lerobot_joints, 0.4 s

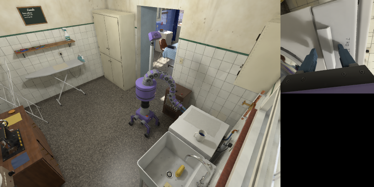R joints -50 36 14 19 25 -24 97, 674 166 755, 96 -8 -26, 26 -2 97, 59. Torso joints 191. Base. Camera 1039 -1360 2241, -50 59 -63, 76 65 1
{"j1.pos": -49.8, "j2.pos": 35.8, "j3.pos": 14.2, "j4.pos": 18.5, "j5.pos": 25.4, "j6.pos": -23.6, "j7.pos": 97.3, "grip.pos": 63, "t1.pos": 191.0, "forward.pos": 0.0, "left.pos": 0.0, "turn_left.pos": 0.0}

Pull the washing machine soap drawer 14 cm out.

{"j1.pos": -49.7, "j2.pos": 35.7, "j3.pos": 14.2, "j4.pos": 18.5, "j5.pos": 25.1, "j6.pos": -23.6, "j7.pos": 97.2, "grip.pos": 52, "t1.pos": 191.0, "forward.pos": 0.0, "left.pos": -0.1, "turn_left.pos": 0.0}
